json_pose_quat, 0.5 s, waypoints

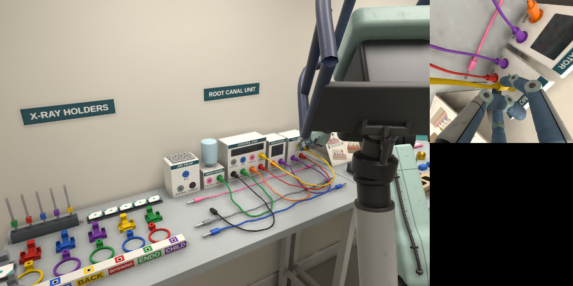R 622 -282 92, 63 2 -78, 78 3 63, 20, tips 0 29 102, 11 0 143, -14 -2 144. Base. Camera -197 583 553, 83 -44 -36, -47 -88 -2
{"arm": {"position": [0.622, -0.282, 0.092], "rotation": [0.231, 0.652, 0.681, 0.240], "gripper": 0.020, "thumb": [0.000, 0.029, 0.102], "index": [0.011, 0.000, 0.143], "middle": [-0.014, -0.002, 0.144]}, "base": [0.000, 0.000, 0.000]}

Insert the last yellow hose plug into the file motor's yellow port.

{"arm": {"position": [0.633, -0.282, 0.092], "rotation": [0.232, 0.652, 0.681, 0.240], "gripper": 0.005, "index": [-0.009, -0.001, 0.133], "middle": [0.008, -0.003, 0.133]}}
